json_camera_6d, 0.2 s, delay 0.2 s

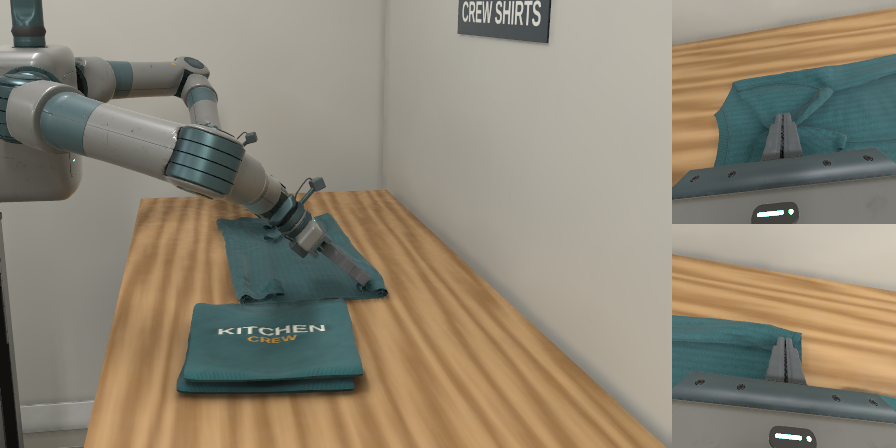R 52 106 1669, 73 62 30, 18 25 -95, 1. L -138 -26 2105, 67 68 30, 18 25 -95, 2. Base. Camera 564, 0 -97 -26
{"right": {"position": [0.052, 0.106, 1.669], "rotation": [0.663, -0.745, -0.076, 0.177, 0.254, -0.951], "gripper": 0.001}, "left": {"position": [-0.138, -0.026, 2.105], "rotation": [0.720, -0.692, -0.048, 0.176, 0.249, -0.952], "gripper": 0.002}, "base": [0.000, 0.000, 0.000]}

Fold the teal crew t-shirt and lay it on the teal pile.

{"right": {"position": [0.048, 0.108, 1.668], "rotation": [0.663, -0.745, -0.076, 0.176, 0.254, -0.951], "gripper": 0.000}, "left": {"position": [-0.143, -0.025, 2.104], "rotation": [0.720, -0.692, -0.048, 0.176, 0.249, -0.952], "gripper": 0.000}, "base": [0.000, 0.000, 0.000]}
